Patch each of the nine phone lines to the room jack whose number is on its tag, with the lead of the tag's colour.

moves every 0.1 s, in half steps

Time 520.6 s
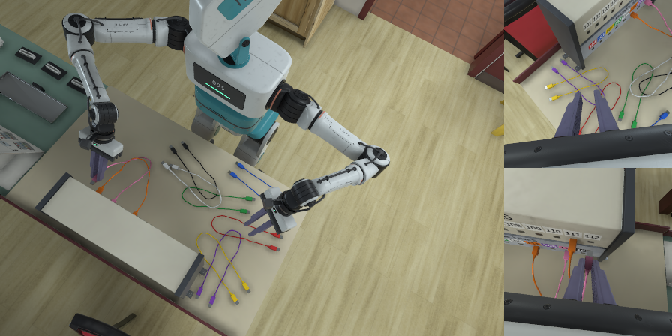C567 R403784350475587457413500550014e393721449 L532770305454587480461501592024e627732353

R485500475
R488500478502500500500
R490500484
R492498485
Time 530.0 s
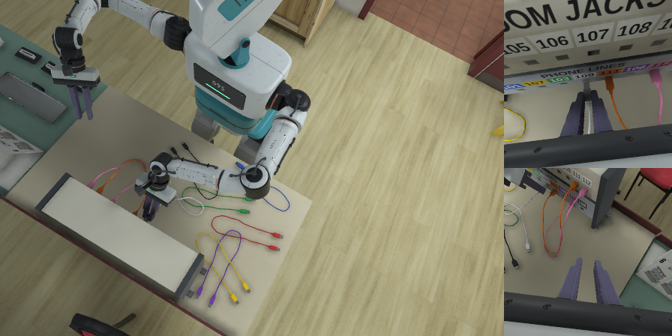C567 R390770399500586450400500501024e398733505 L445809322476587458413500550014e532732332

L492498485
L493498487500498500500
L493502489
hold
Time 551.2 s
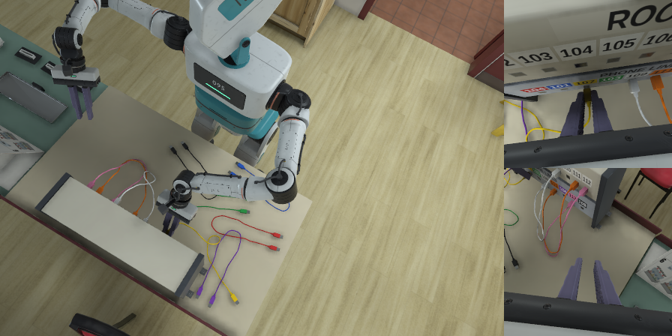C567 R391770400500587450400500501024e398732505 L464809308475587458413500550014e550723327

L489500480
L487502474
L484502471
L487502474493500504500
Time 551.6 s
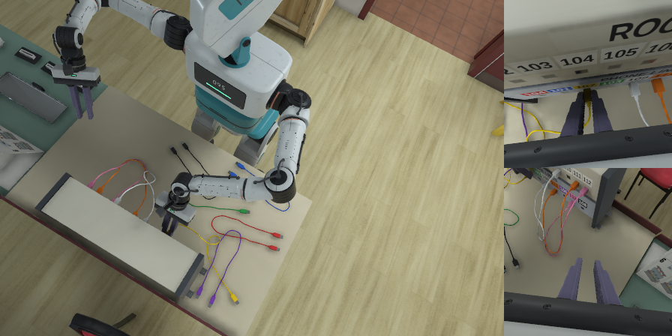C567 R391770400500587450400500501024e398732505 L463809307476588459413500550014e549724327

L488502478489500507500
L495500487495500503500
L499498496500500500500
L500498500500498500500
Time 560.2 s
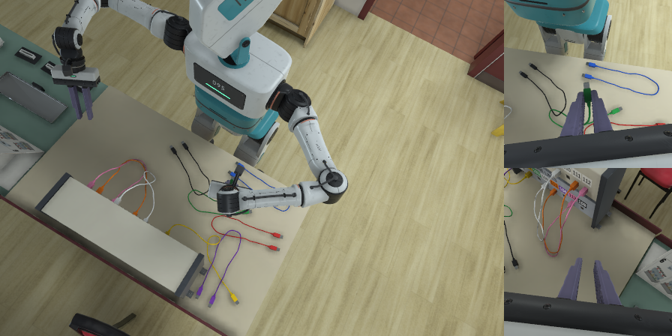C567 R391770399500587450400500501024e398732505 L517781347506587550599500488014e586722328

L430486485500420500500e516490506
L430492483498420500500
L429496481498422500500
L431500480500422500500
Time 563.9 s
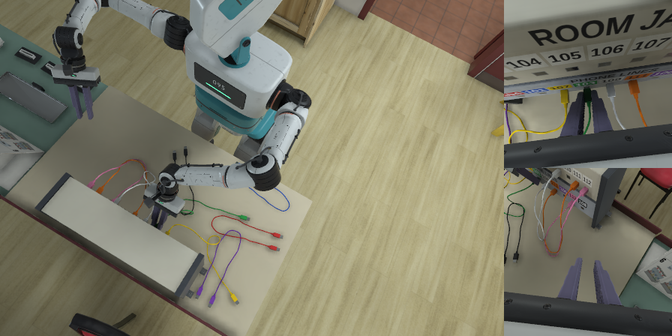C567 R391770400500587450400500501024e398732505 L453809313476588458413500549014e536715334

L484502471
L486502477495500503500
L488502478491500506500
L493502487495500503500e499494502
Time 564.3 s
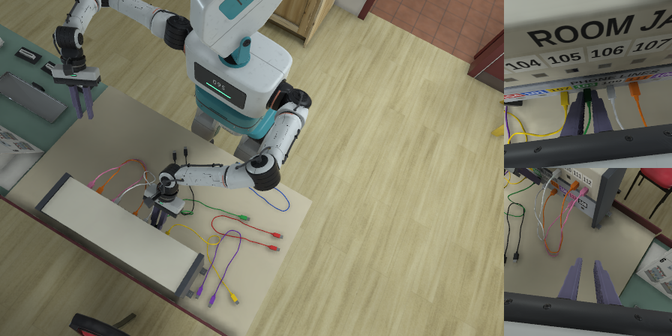C567 R391770400500587450400500501024e398732505 L453809312475586456413500549014e535716334

L500500498500500500500e500492502
L500498500e502498500
L500498500500500500500e502498500
Le500500500
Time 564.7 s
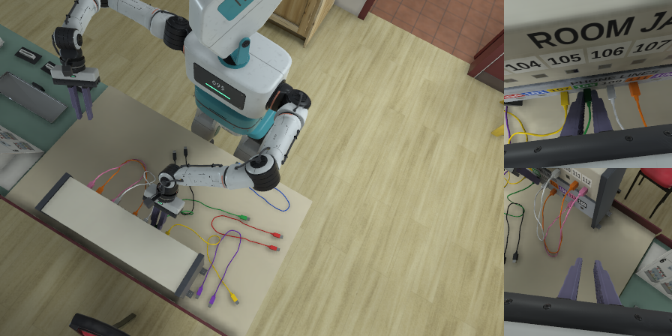C567 R390770399500587450400500501024e398732505 L453809312476587457413500550014e535715334

hold
L500500500500500502510
hold
L500500500500500500500
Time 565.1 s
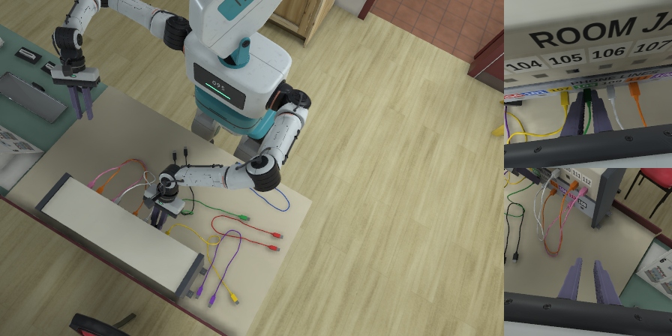C567 R390770399500587450400500501024e398732505 L453809312475587457413500550023e536715333

hold
L500496502
L507476513
L517450525500496500500e514460507
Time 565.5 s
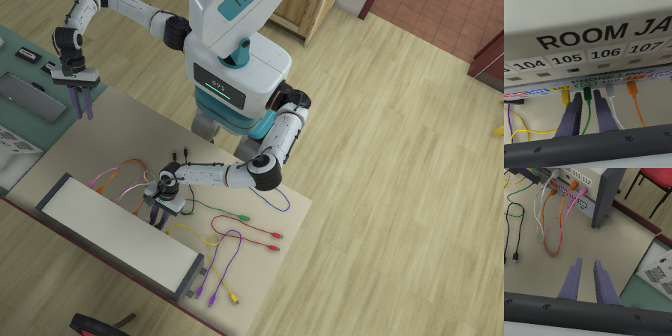C567 R390770399500587450400500501024e398732505 L454805314476587457413500549024e536714334

L529428534500478500500e508444516
L542420537500456500500e498442525
L553430532500436500500e488452528
L564444525500424498500e481462530
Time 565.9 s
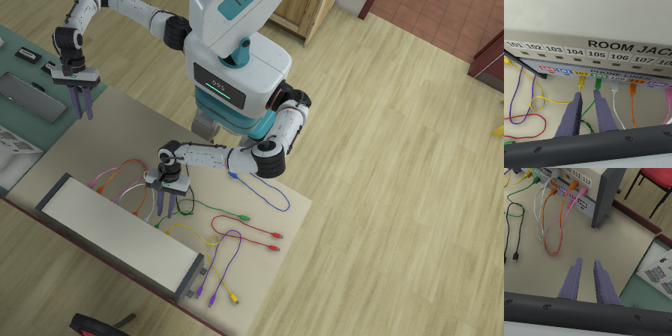C567 R390770400500587450400500501024e398732505 L464789321492587451401499515024e537702338

L566452523501420498500e478470528
L566456523502420500500e481476523
L566460523500420500500
L568462522500420498500
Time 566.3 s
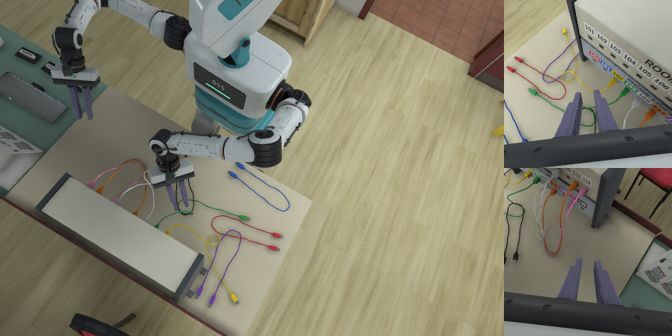C567 R391770399500587450400500501024e398732505 L478780326521587455410499456024e534696343

L570462523500424498500
L570462523500428498500e514482507
L561466522500442498500e519482503
L548472517500460498500e521484501
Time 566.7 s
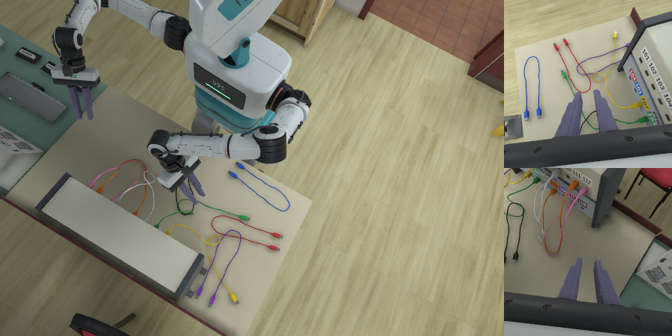C567 R390770400500587450400500501024e398732505 L492772331540587470440499420024e536693344

L527484510502480500500
hold
hold
L498502500500500498500
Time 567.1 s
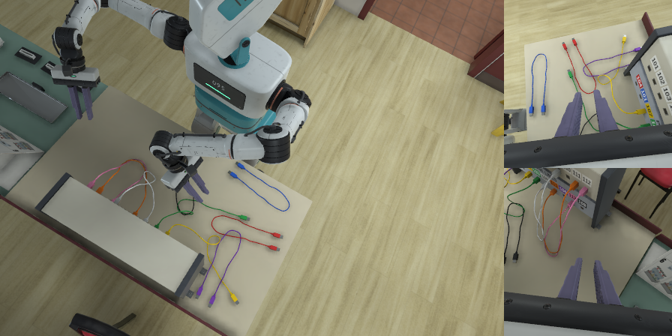C567 R390770399500587450400500501024e398732505 L494771332542587473445500416024e538692344

hold
hold
B500500501
B500500509
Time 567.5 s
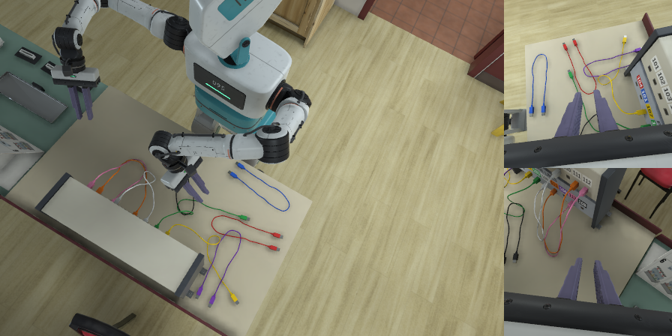C567 R391770399500587450400500501024e398732505 L495771332542586473446500416024e538692344

B500500524
R501500498 L501500498 B500500541
B500500555
R501500498 L504500499 B500500563
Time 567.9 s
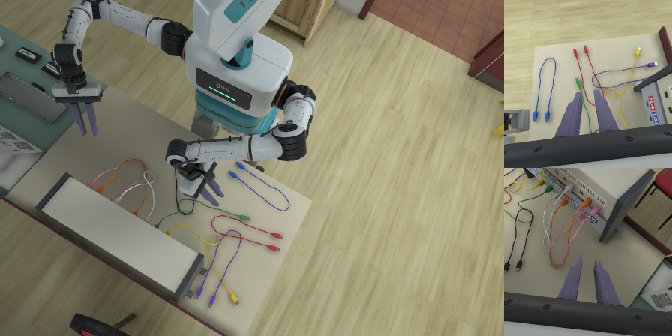C567 R398770381507587450401500487024e392732490 L510771329545586479457500410024e549692346

B500500566
B500500563
B500500555
B500500543
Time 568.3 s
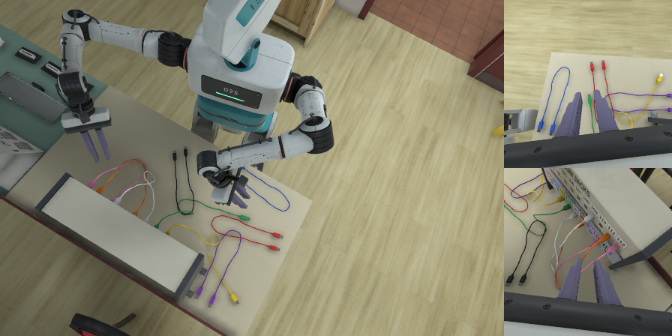C567 R412770360515587453405500470024e386732465 L532771328548587487474500403024e568692353

L498500500 B500500527
B500500511
R497500503 L496500501
hold
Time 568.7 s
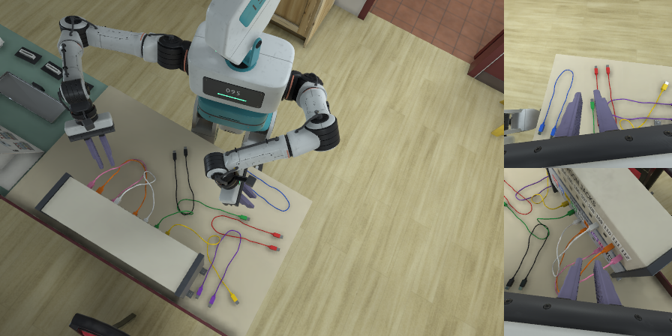C567 R414770356517587453406500467024e385732458 L535771329549587489477500403024e572692355

hold
hold
L500524500
L500552500
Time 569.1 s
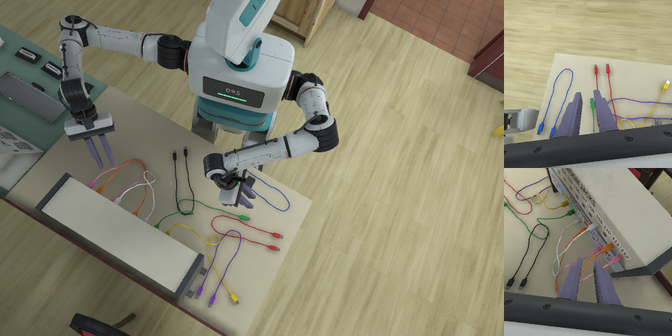C567 R414770357517587453406500467024e385732458 L535775329549587489477500403024e572693355

L500578500
L500598500
L502610500e480548478
L500612498
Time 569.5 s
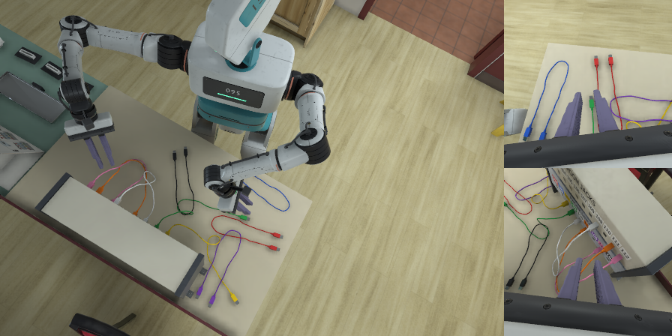C567 R414770356517587453406500467024e385732458 L535796329549586489477500403024e568702350

L500608500
L500600500
L500578500
L500554500
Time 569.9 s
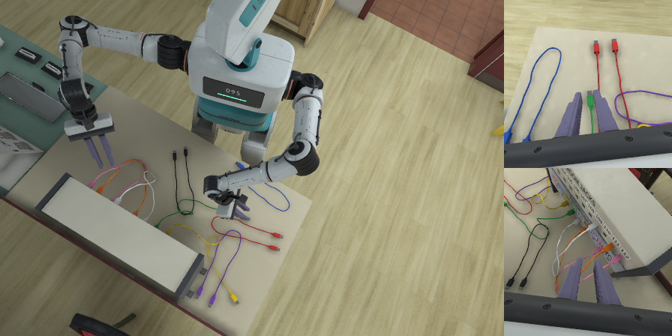C567 R414770356517587453406500467024e385732458 L535816329549586489477500403024e564714346

L500526500
L500508500
hold
hold
L496520499500506500500e488506501
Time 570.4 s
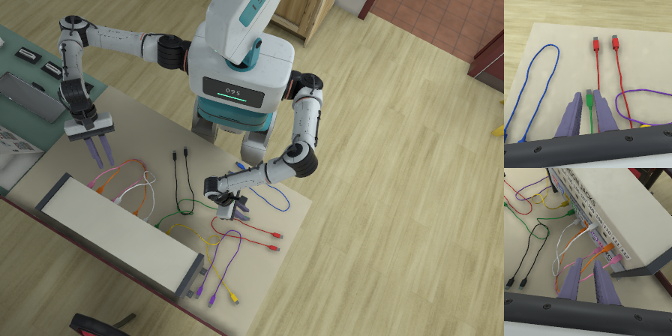C567 R414770356517587453406500467024e385732458 L535818329549586489477500403024e563717346

L492540500500510500500
L494546501e490538494
L498542500500502502500e506546490
L500526500
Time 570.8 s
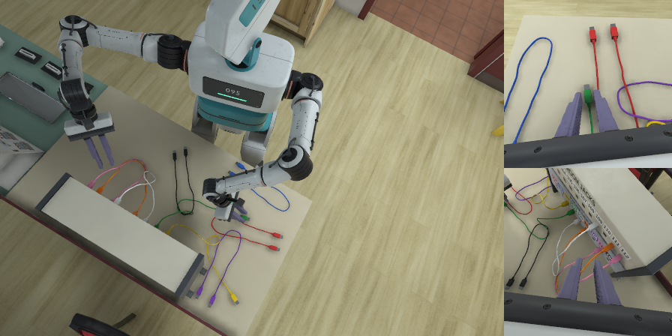C567 R414770356517587453406500467024e385732458 L534827329548587487473500404024e562724345

hold
L500502500
hold
L500502500500500500476
hold
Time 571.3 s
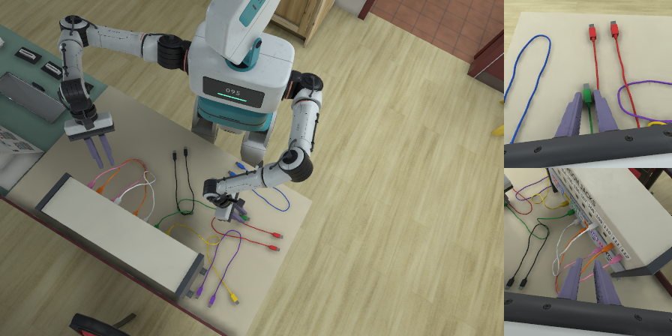C567 R414770357517587453406500467024e385732458 L534828329548587486473500404024e562724344

hold
hold
hold
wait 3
L498476500
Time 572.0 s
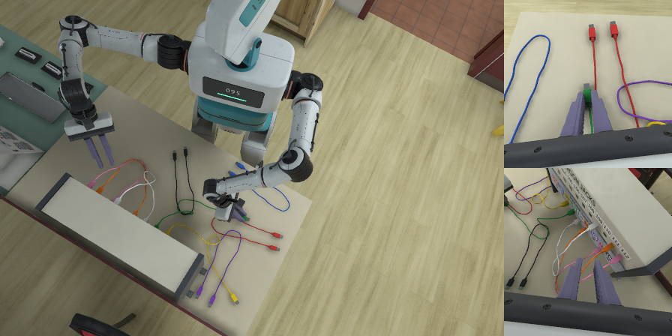C567 R414770356517587453406500467024e385732458 L534827328548587486473500404014e562724344

L496446499502504500500
L493414496500516500500
L488394493500530500500
L479382489500552500500e526416520
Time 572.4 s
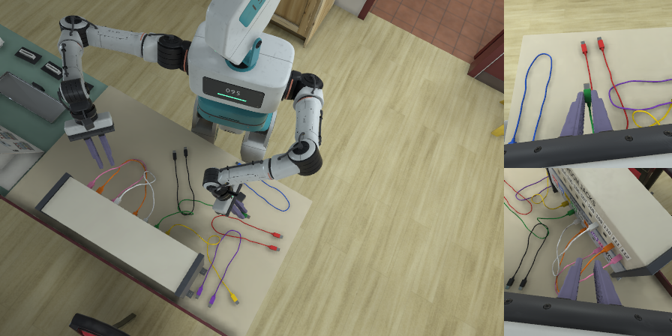C567 R414770356517587453406500467024e385732458 L532811327545587480461499408014e566714346

L468384488502568500500e529416526
L449398486500576500500e521434526
L428418485500578500500e512454522
L414432485500578500500
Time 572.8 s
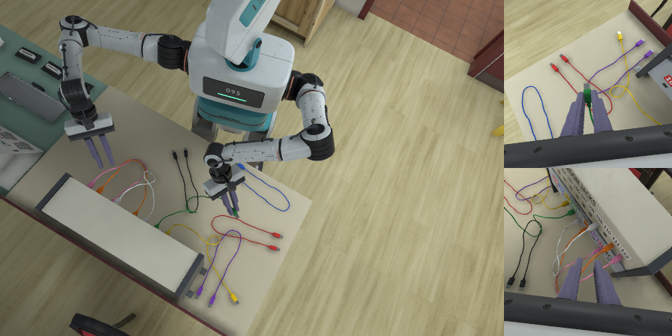C567 R414770356517587453406500467024e385732458 L519787324525587458414500448014e571699351

L407440484502580500500
L401450486500580500500
L396460487500580500500e498498500
L385470486500580500500e487508497
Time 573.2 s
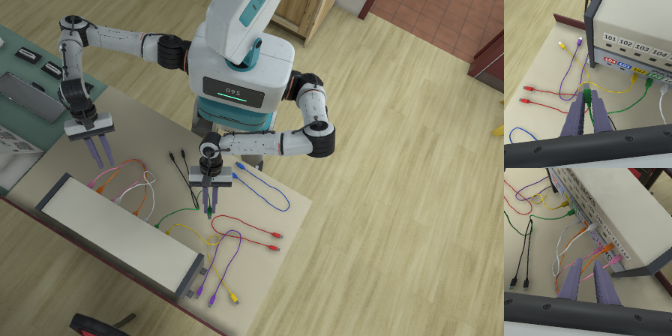C567 R415770356517587453406500467024e385732458 L497776321498587452400501506014e571696352

L380480481500578502500e479524491
L397508468500566502500e477540483
L421532456500552500500
L449542455500530500500
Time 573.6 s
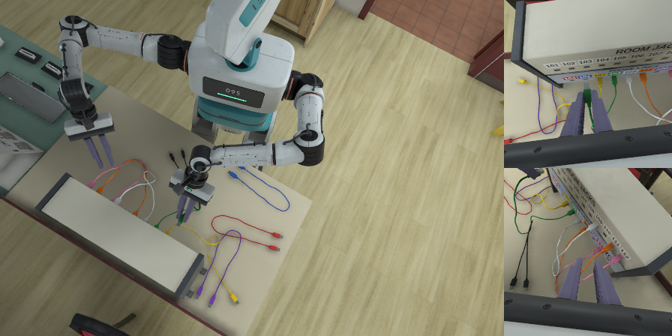C567 R414770356517587453406500467024e385732458 L477779314477588458412501548014e566704349

L472538462
L488522478
hold
L502502500
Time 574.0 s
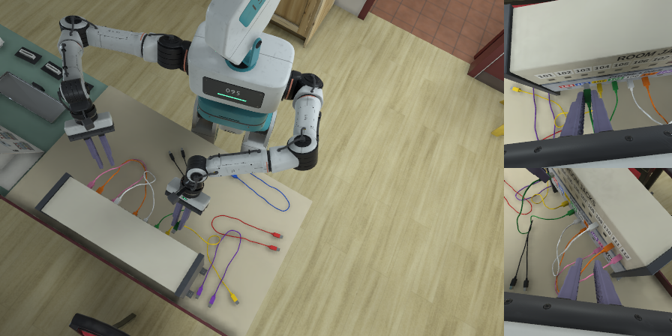C567 R414770356517587453406500467024e385732458 L474783310476588458413500550014e563709348

hold
hold
hold
L495500487
L488502476498500500500
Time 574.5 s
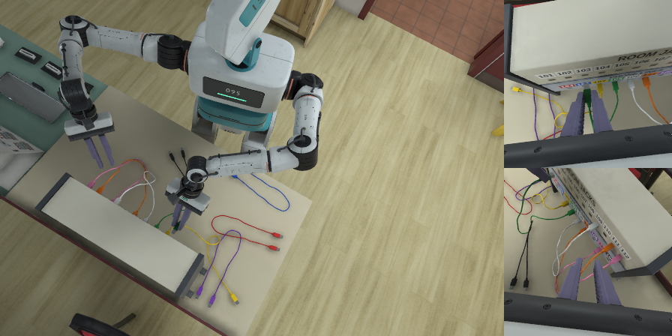C567 R414770357517587453406500467024e385732458 L474783308477588458413500550014e563710348

L486502477
L489500482
L492498485
L493500487
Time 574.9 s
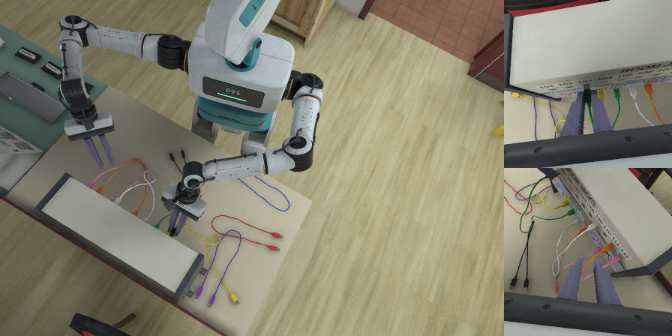C567 R415770357517587453406500467024e385732458 L471783305476588458413501550014e560712348

hold
L496502493
hold
hold
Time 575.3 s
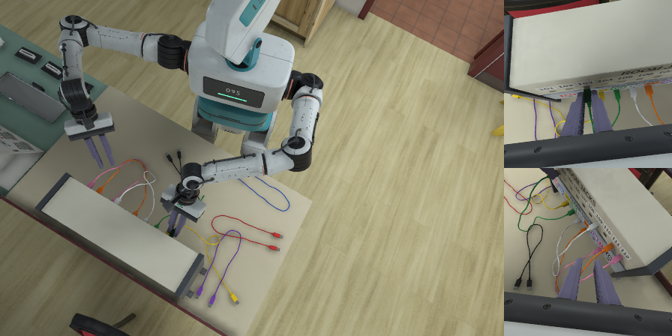C567 R415770357517587453406500467024e385732458 L471783304476588458413500550014e559712348

L495502487
L491502480499500502500
L487502474
L484504471
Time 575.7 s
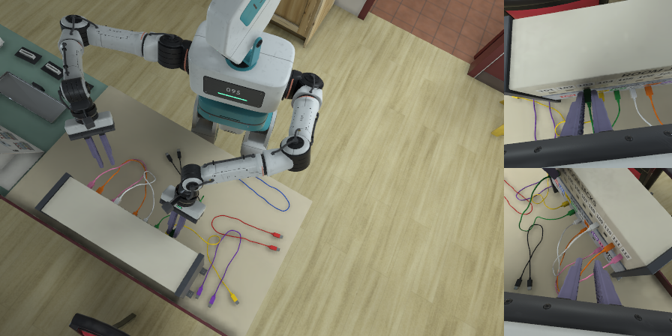C567 R415770357517587453406500467024e385732458 L470783303476588459413500550014e558713348

L487504474493500504500
L489504480489500507500e502492501
L495502489495500503500
L500500498500500500500
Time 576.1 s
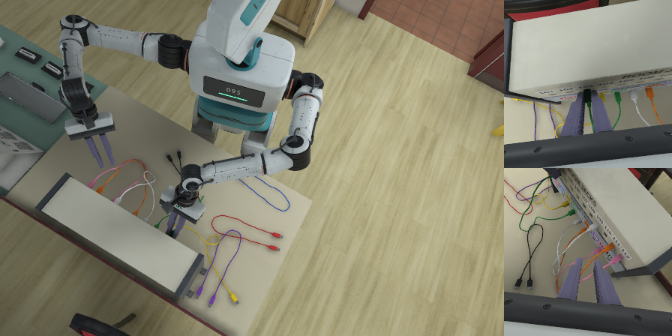C567 R415770357517587453406500467024e385732458 L470783302476587458413500550014e558712348

L500500500
L500500500
hold
hold
L500500500500500500510
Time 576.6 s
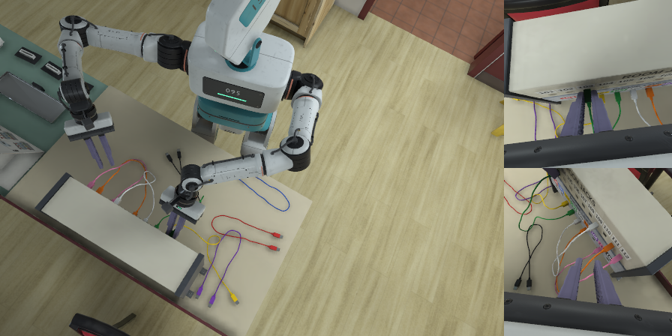C567 R414770356517587453406500467024e385732458 L470783302476587458413500550014e558712348

hold
hold
hold
L503488505
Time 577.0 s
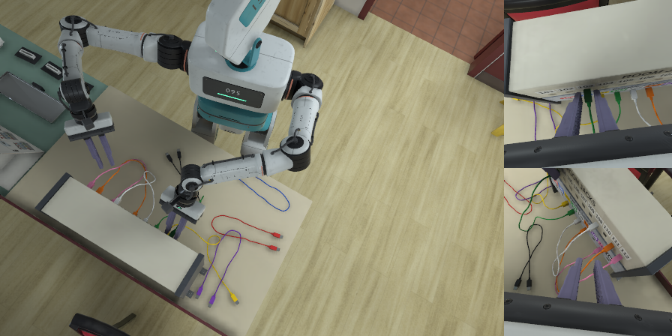C567 R414770356517587453406500467024e385732458 L470783303476587458413501550024e558712348

L510468514
L529456526502508500500
L556460533507522496500
L580486531511538493500
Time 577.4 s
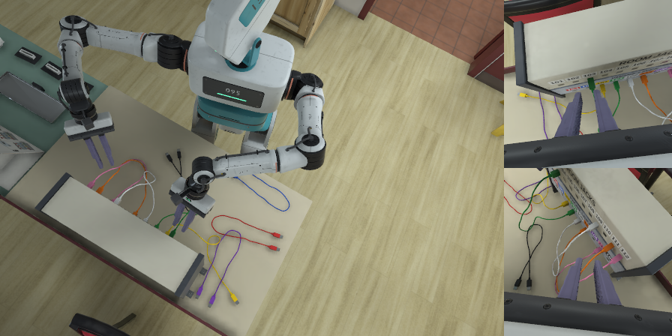C567 R414770357517587453406500467024e385732458 L479775308473589463419500559024e568707348

L597522525514554488500e610518486
L602550519514566484500e602536488
L599560516514570482500e584548491
L597562515512570481495e564550494
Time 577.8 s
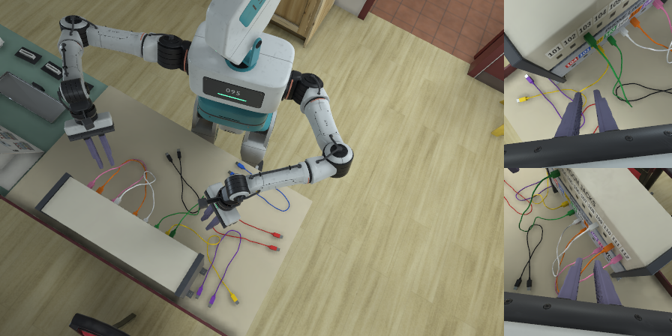C567 R415770356517587453406500467024e385732458 L500785313471595486456500590024e589714345

L594562513507570480500e551540499
L592568512505570478500e535536499
L589580510503568479500e527536499
L576590506499562480500
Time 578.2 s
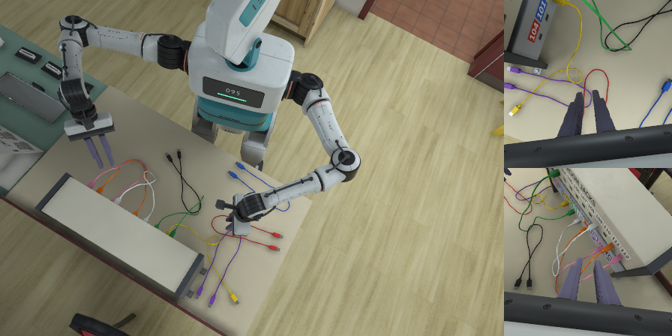C567 R414770356517587453406500467024e385732458 L520801315483598501506500600019e599723345

L552596503498552484500
L528588503497534488500
L511570501499516494500
L502542500
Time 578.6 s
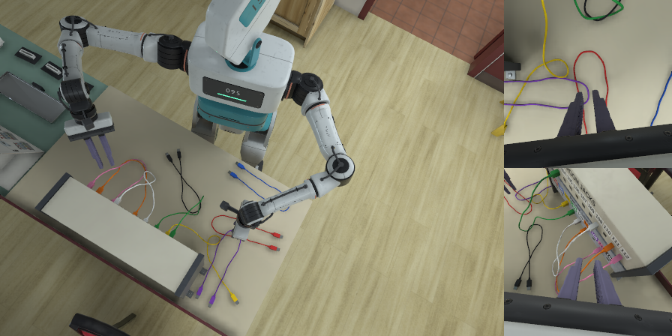C567 R414770356517587453406500467024e385732458 L526818316490599503528499596019e598731344

L500518498
hold
hold
hold
hold
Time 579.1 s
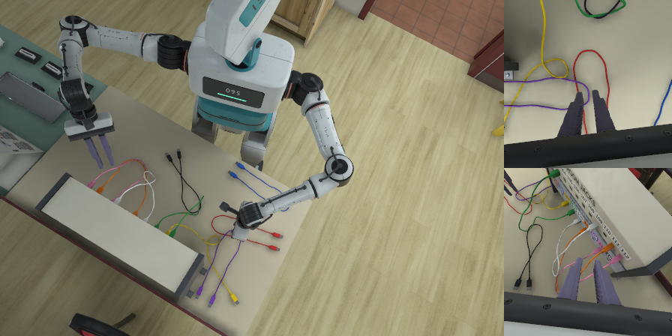C567 R414770356517587453406500467024e385732458 L525819315490599503527500596019e598733344

L502520501e500504500
L505542503e500512500
L503552503
L500546502
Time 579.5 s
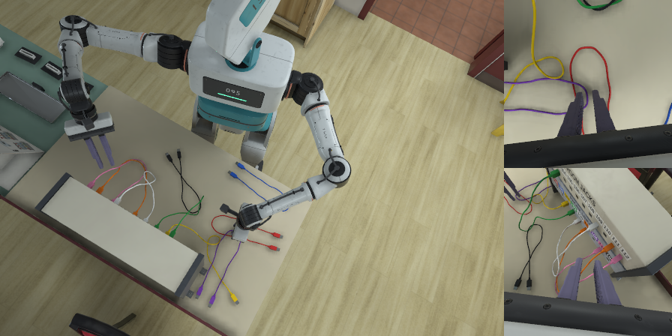C567 R415770356517587453406500467024e385732458 L526828316490599503527500596019e597735344

L500526500
hold
hold
L500502500500500500481
hold
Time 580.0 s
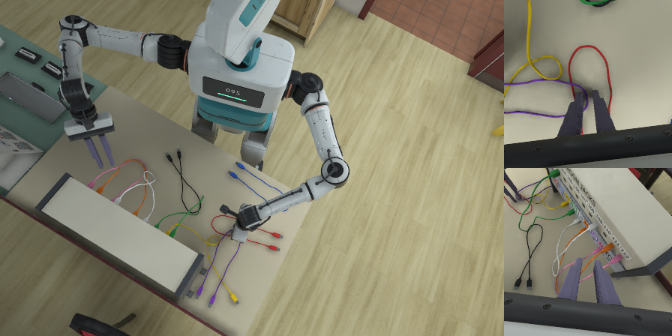C567 R414770356517587453406500467024e385732458 L526830316490599503527500596019e597737344

hold
hold
hold
hold
L506484507
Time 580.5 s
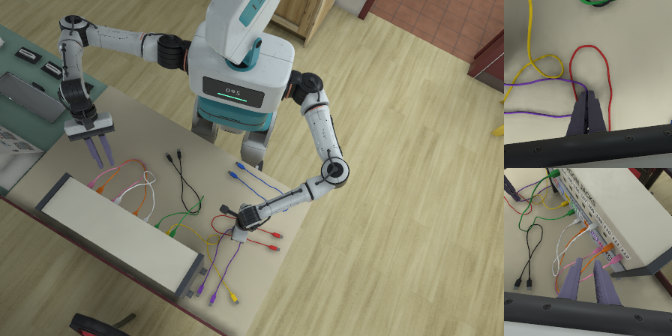C567 R414770356517587453406500467024e385732458 L526830316490599503527500596003e597737344

L514466515
L531468533
L550482551e561480520
L558492559e568480526
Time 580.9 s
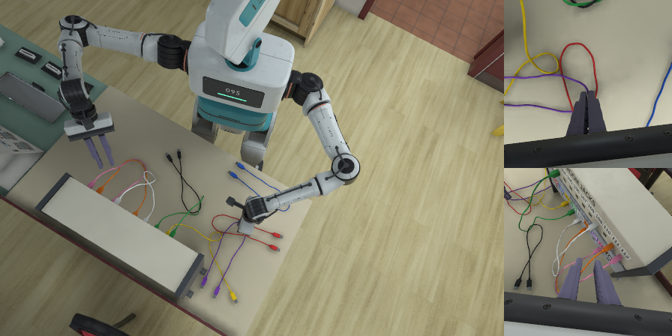C567 R414770356517587453406500467024e385732458 L533824323490599502527500596003e606733346

L559496563
L560496565
L559496563
L557506560
